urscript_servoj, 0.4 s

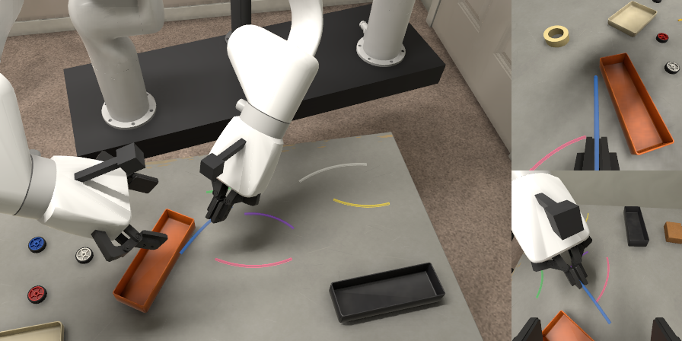R joints -10 6 -12 118 48 82 -126, 512 -332 198, 6 76 -65, 100 -8 0, 89. L joints 74 33 -20 101 74 9 -66, 482 -225 111, 35 -59 -73, -85 -53 2, 4. Camera 905 -312 782, -57 20 -80, 33 95 0
servoj([-0.1811, 0.0961, -0.2178, 2.0510, 0.8390, 1.4269, -2.2049]) # right
rq_move(1) # right
servoj([1.2886, 0.5818, -0.3411, 1.7691, 1.2846, 0.1639, -1.1463]) # left
rq_move(244) # left

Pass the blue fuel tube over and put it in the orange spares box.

servoj([-0.2912, 0.1116, -0.3136, 1.9593, 0.7838, 1.5148, -2.1988]) # right
servoj([1.6207, 0.9437, -0.7296, 1.4947, 0.9230, 0.2623, -0.2657]) # left
rq_move(254) # left
